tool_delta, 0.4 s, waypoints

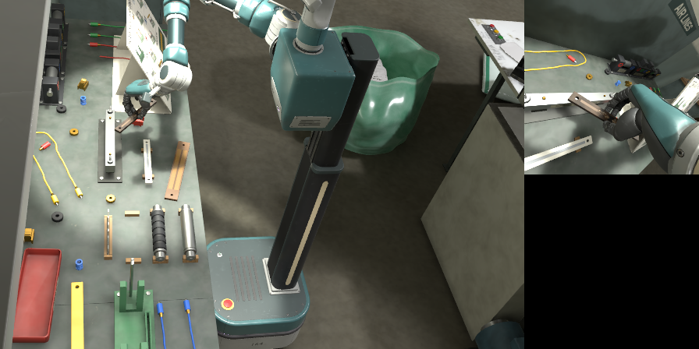R -148 1262 1397, -3 100 1, -87 -3 49, 14, tips 15 32 124, 24 61 125, 6 61 125, -10 41 57, -22 41 51. Base. Camera 1389, 13 72 69, 98 -18 0

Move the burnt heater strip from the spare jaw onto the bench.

R431463514499497576486t502523492i498487495m499488494r500502499l500501500 B500500500
